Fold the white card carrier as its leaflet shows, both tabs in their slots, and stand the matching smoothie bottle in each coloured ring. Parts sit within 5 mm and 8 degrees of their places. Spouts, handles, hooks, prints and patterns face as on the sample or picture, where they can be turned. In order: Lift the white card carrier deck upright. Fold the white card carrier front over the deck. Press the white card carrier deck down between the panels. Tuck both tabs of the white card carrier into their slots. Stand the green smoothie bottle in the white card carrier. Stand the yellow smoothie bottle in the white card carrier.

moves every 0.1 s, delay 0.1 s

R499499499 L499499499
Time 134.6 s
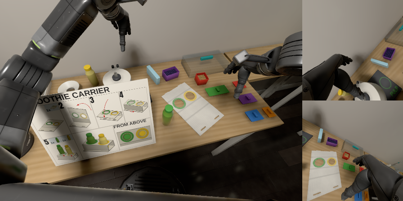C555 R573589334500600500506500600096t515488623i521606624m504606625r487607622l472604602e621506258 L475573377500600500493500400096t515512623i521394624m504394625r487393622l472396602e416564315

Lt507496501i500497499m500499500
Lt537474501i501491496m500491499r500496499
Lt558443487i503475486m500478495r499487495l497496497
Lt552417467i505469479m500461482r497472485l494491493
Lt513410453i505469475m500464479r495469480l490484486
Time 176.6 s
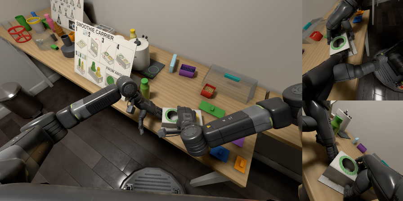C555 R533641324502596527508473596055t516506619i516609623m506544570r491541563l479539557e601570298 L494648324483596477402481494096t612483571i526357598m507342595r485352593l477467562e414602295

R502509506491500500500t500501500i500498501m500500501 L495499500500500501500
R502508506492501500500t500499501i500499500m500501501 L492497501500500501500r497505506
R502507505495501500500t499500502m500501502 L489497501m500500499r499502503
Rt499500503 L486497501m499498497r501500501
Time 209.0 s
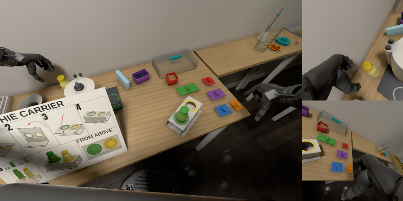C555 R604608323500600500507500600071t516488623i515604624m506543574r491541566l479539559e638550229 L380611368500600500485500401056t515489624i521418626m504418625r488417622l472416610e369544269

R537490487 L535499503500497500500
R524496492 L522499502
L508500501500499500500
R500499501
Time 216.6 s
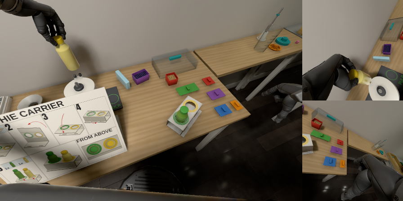C555 R614606320500600500507500600071t516488623i515604624m506543574r491541566l479539559e637552221 L424564363499600500483500402026t514474624i521433625m504432625r488440622l473437609e374528276

L557499490500503499500e515485519
L557501489e518484521
L558502489500503500500e521484523
L556504489500503500500e524485524
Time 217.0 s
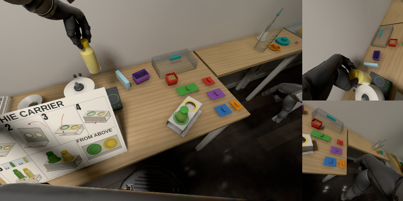C555 R614606320500600500507500600071t516488623i515604624m506543574r491541566l479539559e637552221 L448565358499600500479500402026t514474624i521433625m504432625r488440622l473437609e381522285

L556504490500503500500e527485525
L556505490500503499500e531485526
L555506490500503499500e534486526
L556508489e537487526
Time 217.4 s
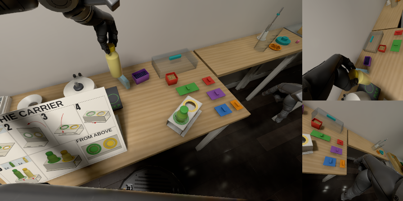C555 R614606320500600500507500600071t516488623i515604624m506543574r491541566l479539559e637552221 L468567354500600500475500403026t514474624i521433625m504432625r488440622l473437609e390517293

L555509489500502500500e540490526
L556508490500503500500e543492525
L555508490500503499500t503477493i499515496e545493522
L554509490500503499500e547495520
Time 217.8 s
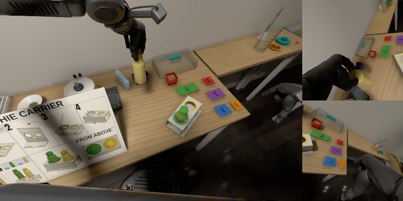C555 R614606320500600500507500600071t516488623i515604624m506543574r491541566l479539559e637552221 L492571350499600500472500404026t514474624i521433625m504432625r488440622l473437609e406513303

R499498500500499500500 L555508489500503499500e550497518
R499499500 L555508489500503500500e552499516
L555508490501503500500e552501513
L555509490501503499500e553503510
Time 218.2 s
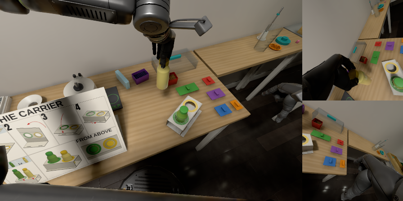C555 R613606320500600500506500600071t516488623i515604624m506543574r491541566l479539559e636552221 L515575346499600500468499405026t515474624i521433626m504432625r488440622l473437609e426511311

L554510489500503499500e553505506
L552512489e552508504
L547521490500502500500e547515504
L538533491e538533509
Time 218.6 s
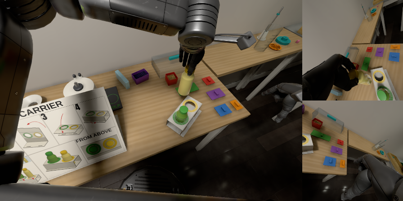C555 R613606320500600500506500600071t516488623i515604624m506543574r491541566l479539559e636552221 L538580341500600500465499406026t515474624i521433626m504432625r488440622l473437609e448514314

L525547492e524554515
R498498500 L512549494501501499500e513558515
L503532497e505539508
Le503514502
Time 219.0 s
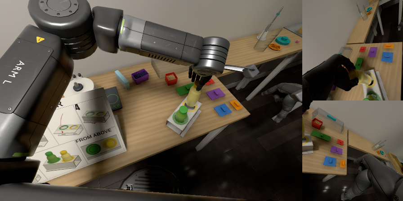C555 R613606320500600500506500600071t516488623i515604624m506543574r491541566l479539559e636552221 L547599338500600500463500407026t515474624i521433626m504432625r488440622l473437609e459532319

Re500500498
L499497499
hold
hold
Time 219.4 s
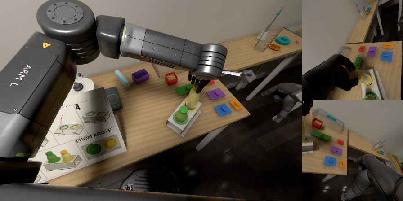C555 R613606320500600500506500600071t516488623i515604624m506543574r491541566l479539559e636552221 L547600338500600500463500407026t515474624i521433626m504432625r488440622l473437609e459536320

hold
hold
L497498499
hold
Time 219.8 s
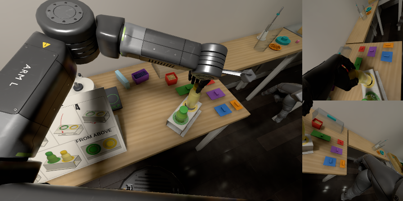C555 R613606320500600500506500600071t516488623i515604624m506543574r491541566l479539559e636552221 L547600338500600500463500407026t515474624i521433626m504432625r488440622l473437609e459535319

hold
hold
hold
hold
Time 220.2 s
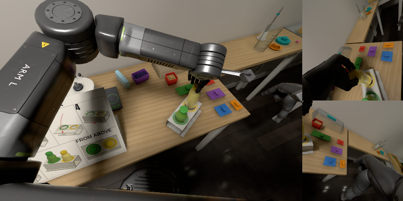C555 R613606320500600500506500600071t516488623i515604624m506543574r491541566l479539559e636552221 L547600338500600500463500407026t515474624i521433626m504432625r488440622l473437609e459535319

hold
hold
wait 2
Lt501477493
hold
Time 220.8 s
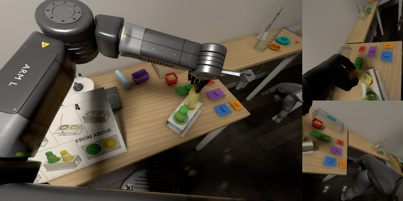C555 R613606320500600500506500600071t516488623i515604624m506543574r491541566l479539559e636552221 L547600338500600500463500407026t515474624i521433626m504432625r488440622l473437609e459535319

hold
hold
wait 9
L499504500
L500511500e503513501
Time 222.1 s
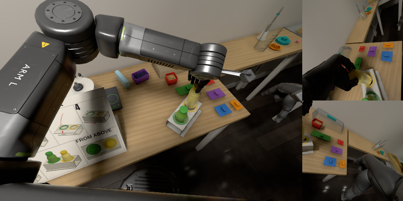C555 R613606320500600500506500600071t516488623i515604624m506543574r491541566l479539559e636552221 L547600339500600500463500407026t515474624i521433626m504432625r488440622l473437609e459536320

Re499501500 L500517499e501526503
L500520499e500532503
L499526500e499537502
L499526500e499539500
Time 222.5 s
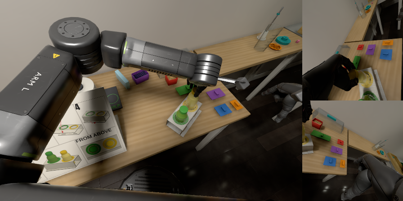C555 R613605320500600500506500600071t516488623i515604624m506543574r491541566l479539559e636552221 L547609338500600500463500407026t515474624i521433626m504432625r488440622l473437609e459548321

L499523499e500536498
L499517499e500530497
L499508499e500516498
hold
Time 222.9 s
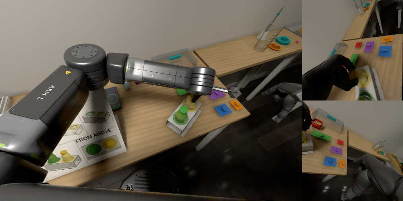C555 R613606320500600500506500600071t516488623i515604624m506543574r491541566l479539559e636552221 L547617338500600500463500407026t515474624i521433626m504432625r488440622l473437609e458559320

hold
hold
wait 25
Lt501485496i500510497m500506498e502505499
L499499500t500496500i500502500m500502500
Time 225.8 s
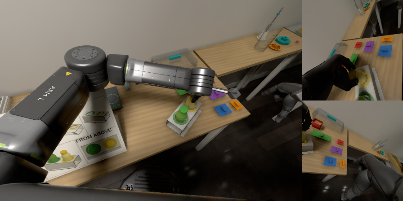C555 R613606320500600500506500600071t516488623i515604624m506543574r491541566l479539559e636552221 L547617338500600501463500407026t515474624i521433626m504432625r488440622l473437609e458560320

Lt500501500i500499500m500499500r500499500l500499500e501509498
L499496500t500501500i499498500m500498500r500498500l500498500
L499486500t500501500i500498500m500498500r500497500l500497500
L499474500t500502500i500497500m500497500r500497500l500497500
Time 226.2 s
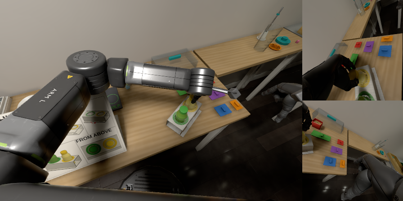C555 R613606320500600500506500600071t516488623i515604624m506543574r491541566l479539559e636552221 L547617338500600500463500407030t514476624i521431626m504431625r488439622l472436609e458563320

L499462500t500506500i500493500m500493500r500491500l500491500
L499455500t500511500i500489500m500488500r500486500l500487500e502472503
L499450500t501511500i500489500r500487500l500483500e503468502
L499451500r500487500e504465500
